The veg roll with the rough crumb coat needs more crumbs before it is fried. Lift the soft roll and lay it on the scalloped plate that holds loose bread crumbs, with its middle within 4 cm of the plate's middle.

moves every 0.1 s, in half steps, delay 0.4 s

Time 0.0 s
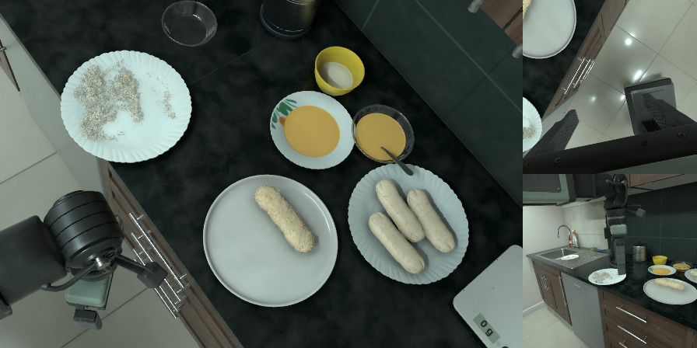C565 R478722298500600500487500401110e457655286

hold
R508500506501502498500
R520500513505504494500
R543498527508508486500
R569496541509512477500
R586492552509514472500
R594486558508516469500
R596482559507518468500
R597478557504518468500
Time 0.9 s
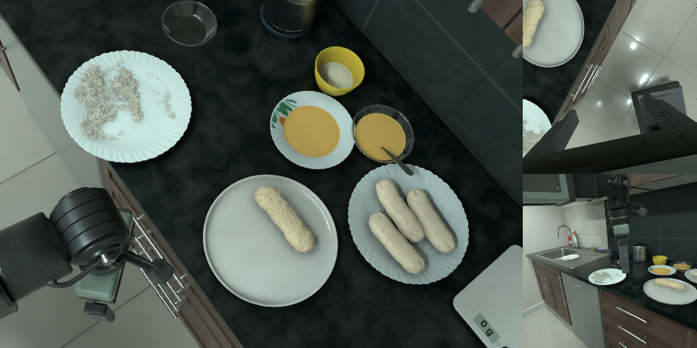C565 R487722304509599504482506402110e460655288

R598476556501518471500
R598476556497518473472
R597478554495518476500
R594480555493520480500
R594484555492520484500
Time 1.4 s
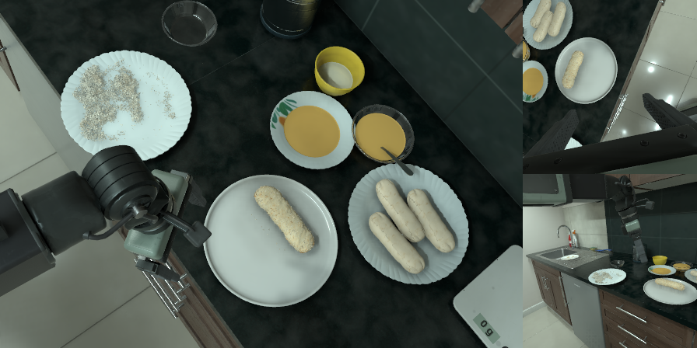C565 R513717319536593504469516406110e468655302

R594486555491520488500
R591490552489520494500
R588494553491520498500
R578496546493516500500
R564498538494514501500
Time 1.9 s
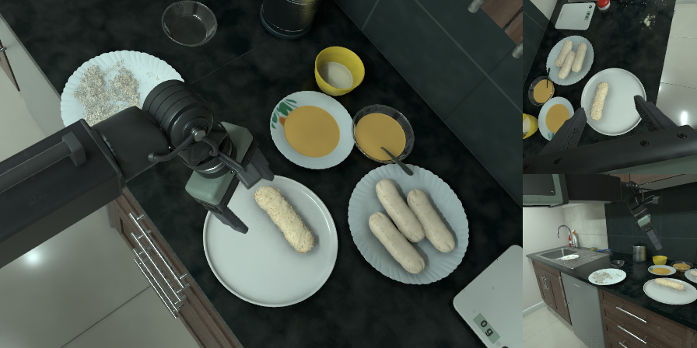C565 R539713333549586489455515412082e486655325

R545498526496510502500
R528498519497506500500
R516498509
hold
R500498500
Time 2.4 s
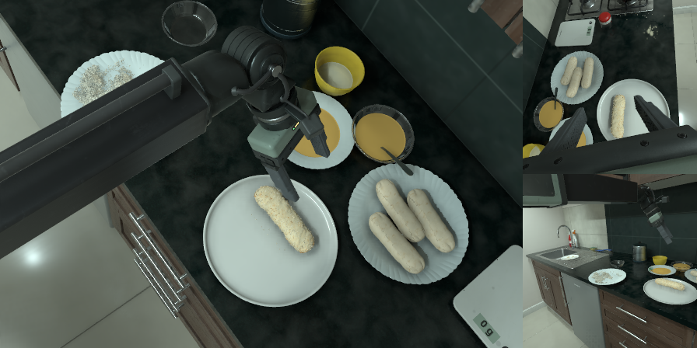C565 R558713344546586476442508419082e507655345

hold
hold
hold
R500500500
R500506500
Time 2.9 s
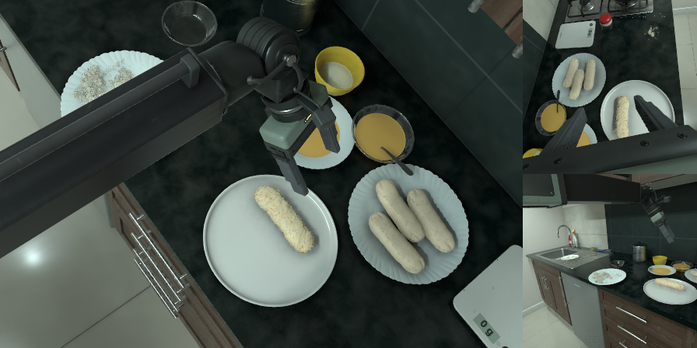C565 R560712345546585475442508419082e509655347

R500516500e502516501
R500528500e502528501
R500538500e502538501
R500548500e506542499
R500556500e510544497
R500556500e507544498
R500554500e506544499
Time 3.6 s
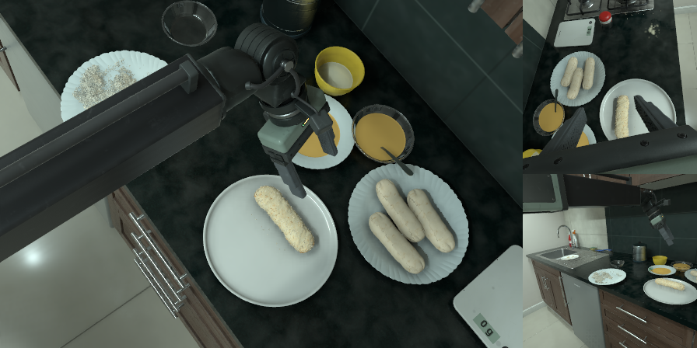C565 R560718345546585475442508419082e509661347

R500554500e503544500
R500552500e503544500
R500552500e502544501
R500550500e500544500
R500552500e503544500
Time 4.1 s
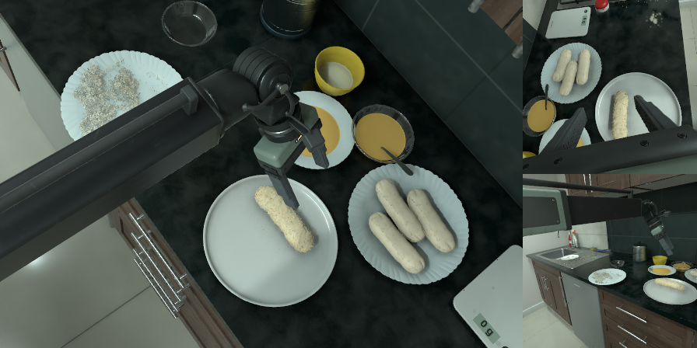C565 R560731345544586476441508419082e510673347

R500552500e503544500
R498552499e503544500
R498552499e503544500
R500550500e502544501
R500552500e504544501
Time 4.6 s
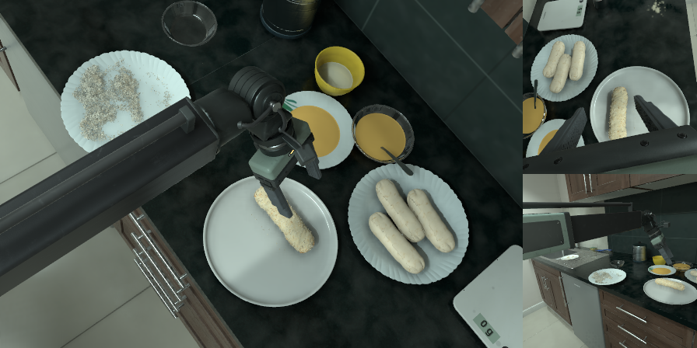C565 R560745345545586476441508419082e510686347

R500552500e502544501
R500548500e502544501
R500542500e496544505
R500530500e495534504
R500514500e499516502
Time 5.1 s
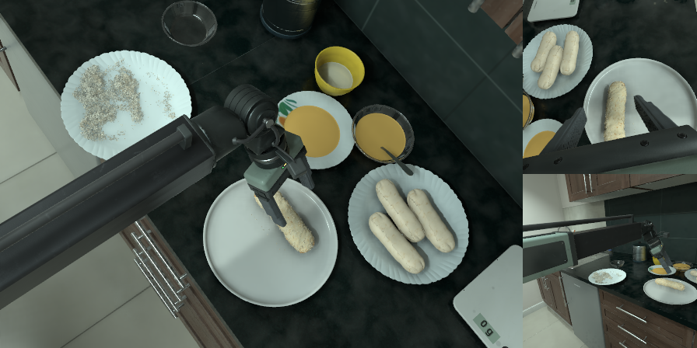C565 R560756345545586476441508419082e510698347

R500502500
hold
hold
hold
R500504500
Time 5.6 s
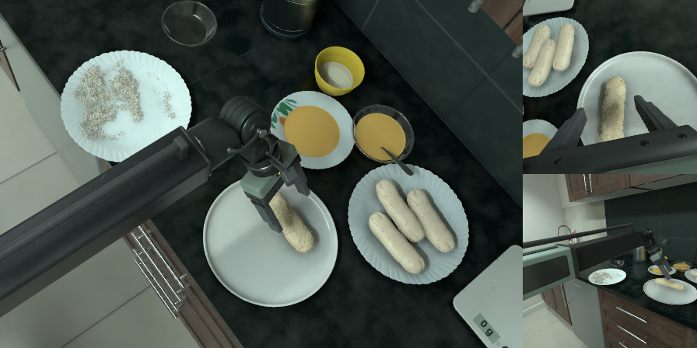C565 R560762345546585475442508419082e509705347

R500518500e502518501
R500534500e502534501
R500548500e506542499
R500554500e507544498
R500554500e506544499
R500546500e502544501
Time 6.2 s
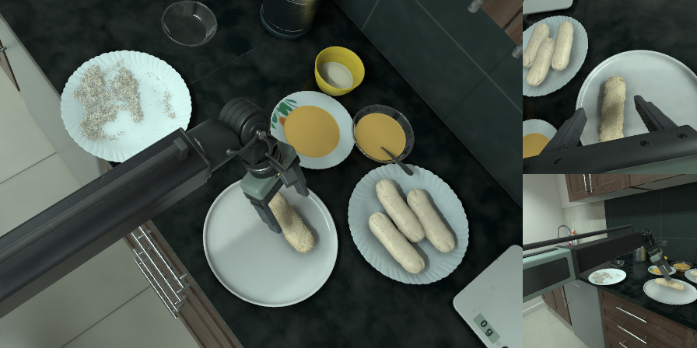C565 R560766345546585475442508419082e509709347

R500532500e495536504
hold
hold
hold
R500500500
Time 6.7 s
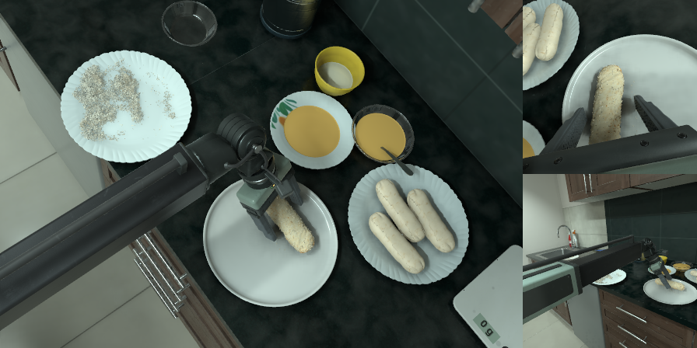C565 R560778345546585476442508419082e509721347

hold
hold
R500500500500500500460
R503500502500500500460
R505500504500500500460
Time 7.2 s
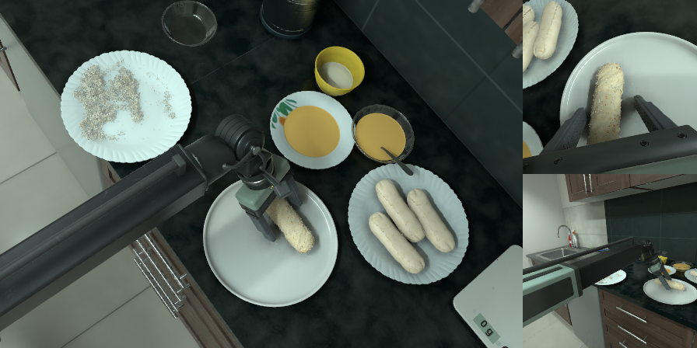C565 R560778345546585476442508419082e509721347

R506500502
R503500500500500500481
hold
R500500500
hold
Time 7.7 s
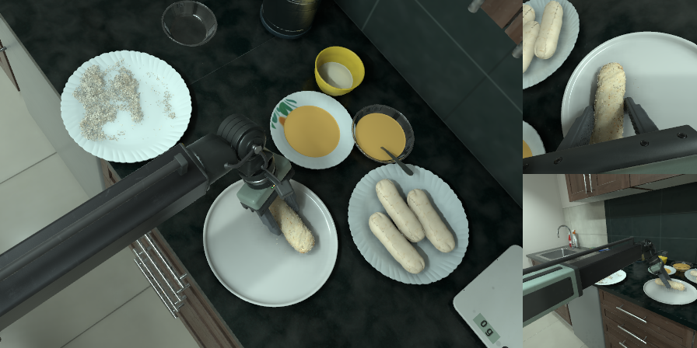C565 R561778346546585475441508419039e510721347

R502500501500500500497
R502500501500500500497
R500500500
hold
R500490500e499492502
R500474500e500474500
R500456500e499462502
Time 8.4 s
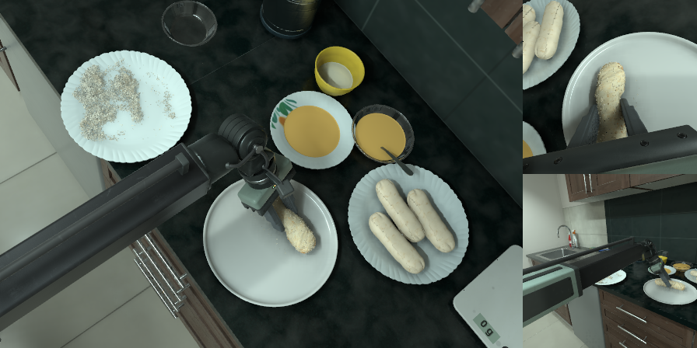C565 R561778346546585475441508419035e510721348

R500446500e495454504
R500442500e492454504
R500442500e493456502
R498450499e499456502
R500464500e507460498
hold
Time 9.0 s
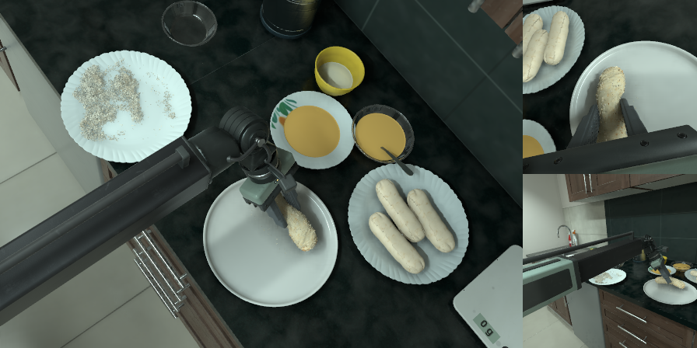C565 R561769346546585475442508419035e510711348

hold
hold
hold
R498498499
hold
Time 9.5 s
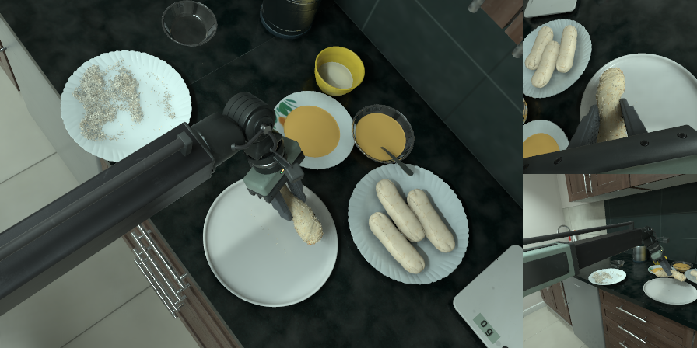C565 R561761346546586476442508419035e510703348

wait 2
R490498507500498500500
R478498516500492500500
R460498530500484500500
R442500541500476500500
R425500554500470500500
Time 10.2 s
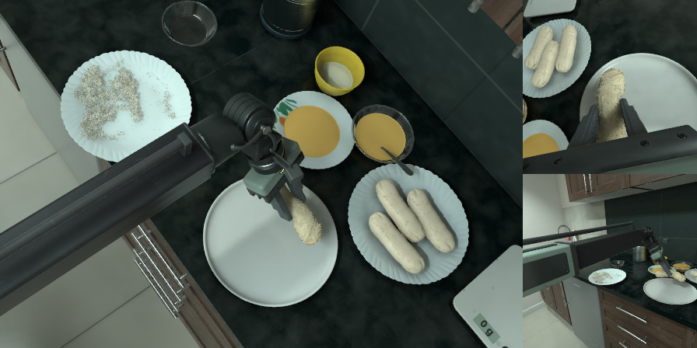C565 R560761347546585476443508419035e509703348

R416498560500468500500
R412500562498466499500
R412500564499466502500
R414500563499466502500
R414500563500466500500
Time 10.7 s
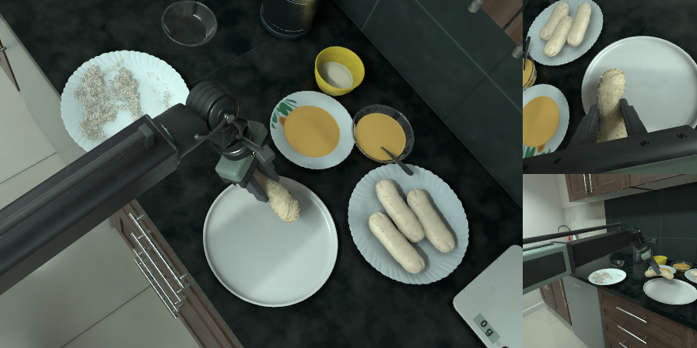C565 R544761358550585487462508408035e491703351

R411500563500464500500
R411500563502464501500
R411500563502466501500
R411500563502466501500
R411500563500464500500
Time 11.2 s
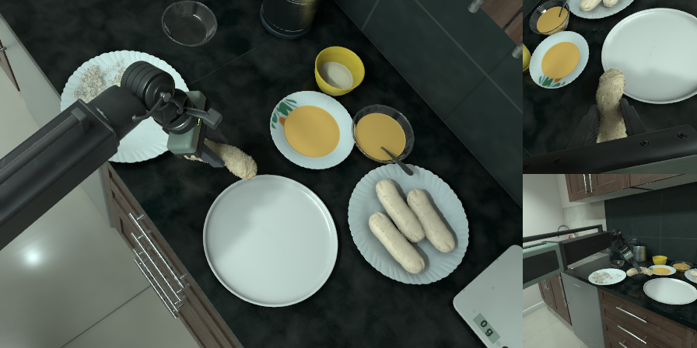C565 R520761376552585503494507400035e468704356

R410500560500464500500
R411500563502466501500
R416502560502468501500
R429500549502472501500
R441500539500478500500
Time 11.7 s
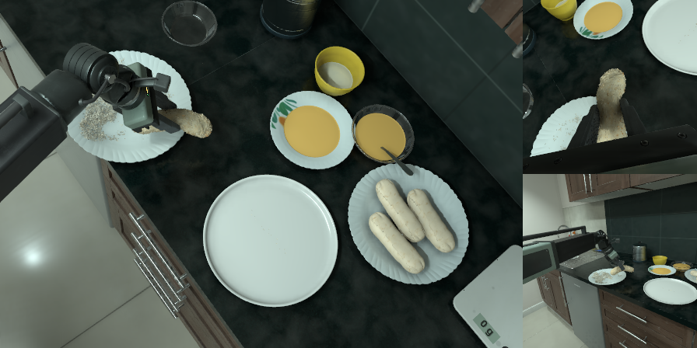C565 R496761393548585520526507404035e449703360

R460500527500484500500
R475500517502490501500
R490500507
hold
hold
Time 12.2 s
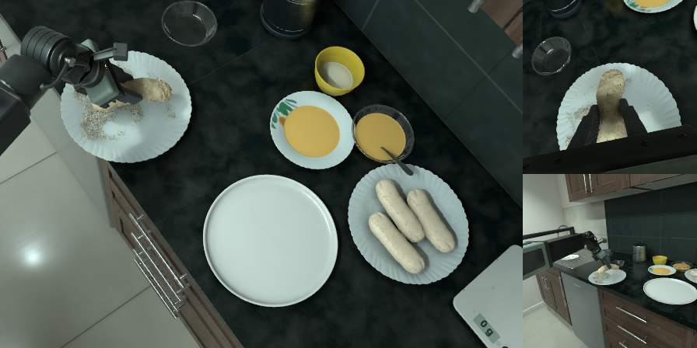C565 R478761406542585531548507413035e437704364

hold
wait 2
R501504498
R501516498e500516500
R500532500e500532500
R500548500e502542504
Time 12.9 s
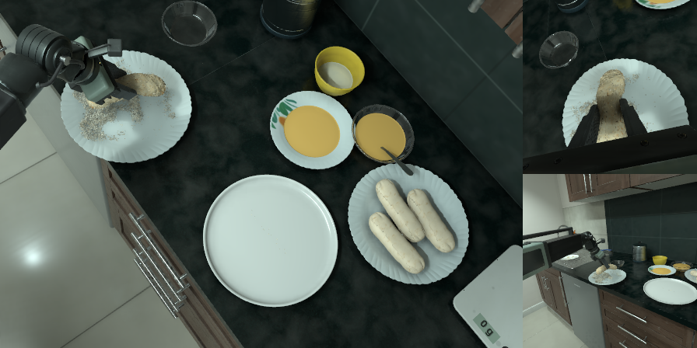C565 R477761407541585532549508413035e436704364

R500554500e505546506
R500554500e504544505
R498550499e500544500
R498538499e494542495
hold
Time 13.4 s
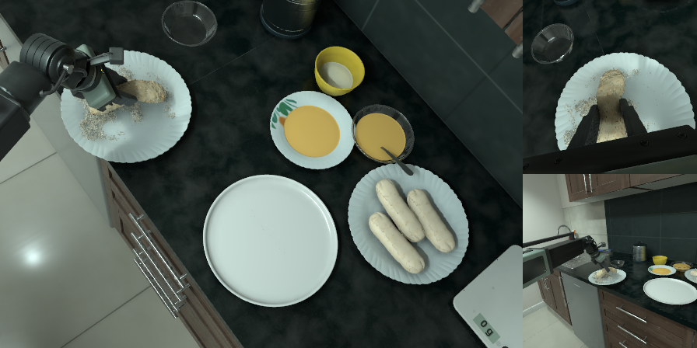C565 R477770406541586531549508413035e437712365

hold
hold
R500500500500500500540
R500500500500500500540
R500500500500500500540
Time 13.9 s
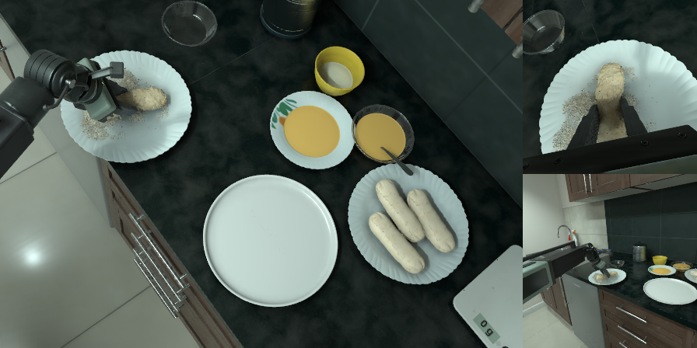C565 R477777406541585532549508413035e436720364

R500500500500500500540
R500500500500500500524
hold
hold
hold
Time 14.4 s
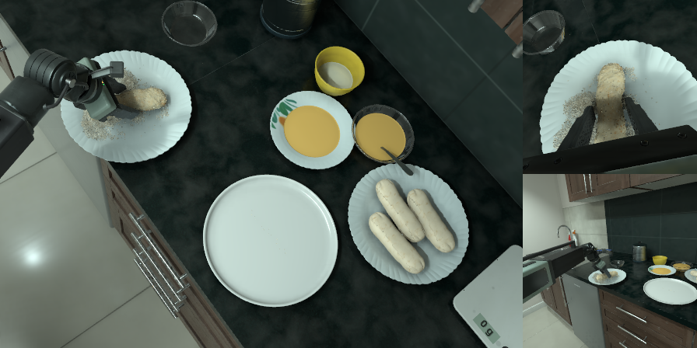C565 R477777406541585532549508413075e436720364

hold
hold
hold
R500494500
R500482500e500482500
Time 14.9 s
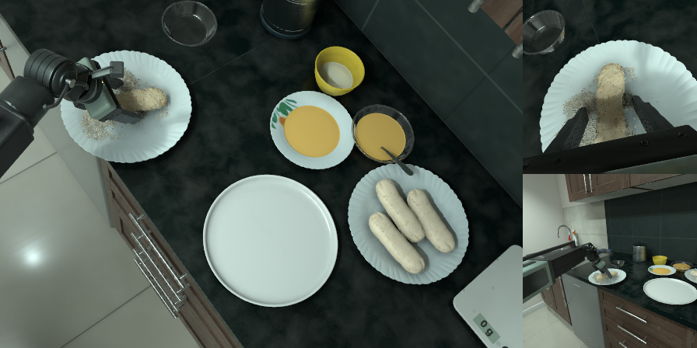C565 R477777406541585531549508413076e436720364

R500466500e500468500
R500452500e497458498
R500442500e494454495
R500444500e495456496
R500448500e498456499
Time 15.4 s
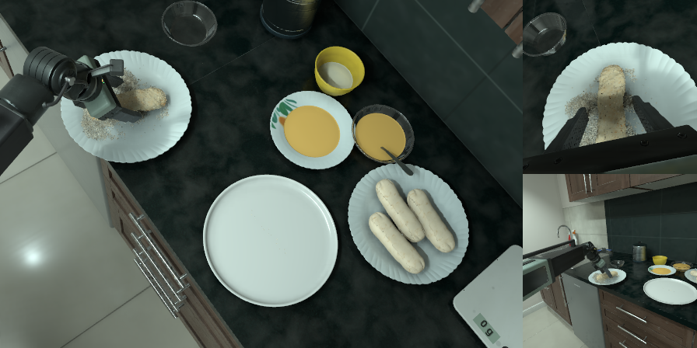C565 R477772406541585532549508413076e436717364

R500446500e498456499
R500448500e498456499
R500448500e500456500
R500452500e502456501
R501460498e506456505
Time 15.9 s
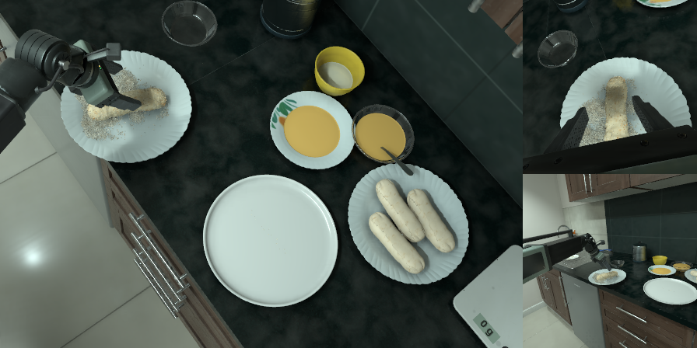C565 R477761407543584532549508413076e436704363

R501474498e505470504
hold
hold
hold
R500500500
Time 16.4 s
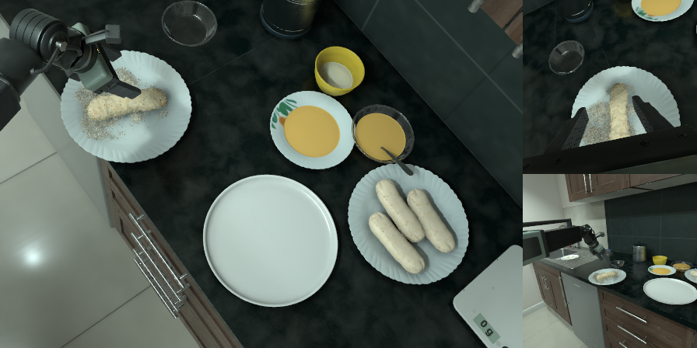C565 R477750406541585531549508413076e437693364

hold
hold
hold
hold
hold
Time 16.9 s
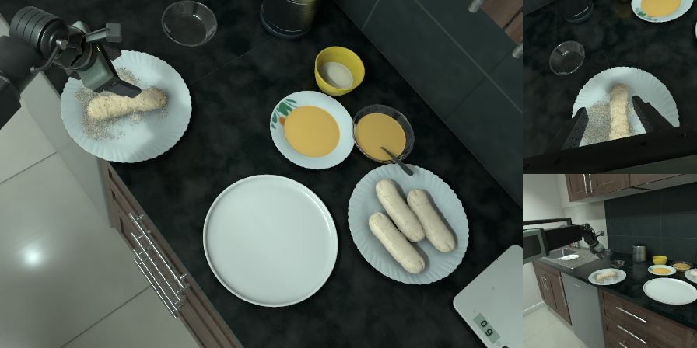C565 R477750406541585531549508413076e437693364

hold
hold
hold
hold
hold
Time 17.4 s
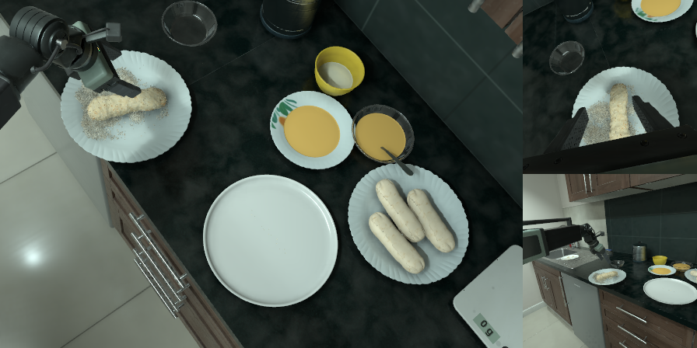C565 R477750406541585531549508413076e437693364

hold
hold
hold
hold
hold
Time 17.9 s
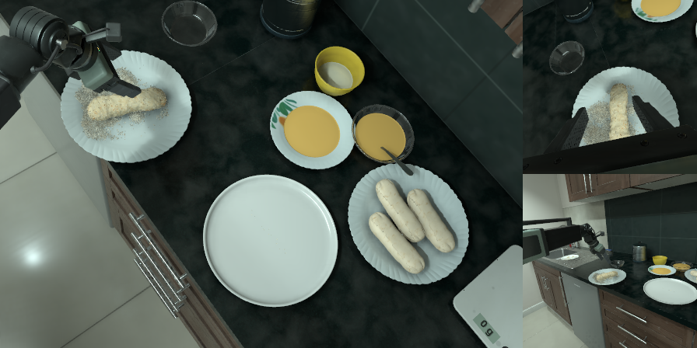C565 R477750406541585531549508413076e437693364

hold
hold
hold
hold
hold
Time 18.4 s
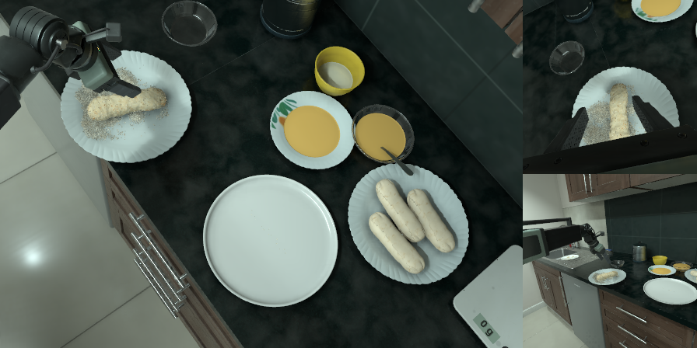C565 R477750406541585531549508413076e437693364

hold
hold
hold
hold
hold
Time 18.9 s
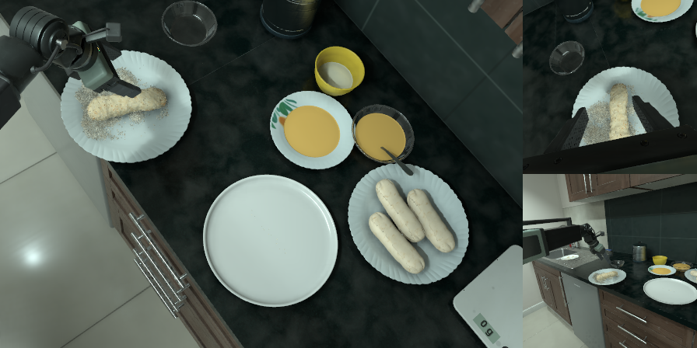C565 R477750406541585531549508413076e437693364

done
